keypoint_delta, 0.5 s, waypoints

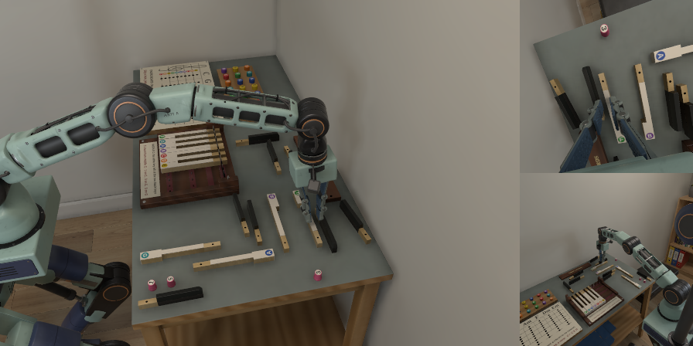R 124 781 744, 9 100 2, -97 9 -21, 18. Base. Camera 839, -1 66 75, 100 1 0

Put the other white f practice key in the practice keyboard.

R498527500499499500499499500 B500500500
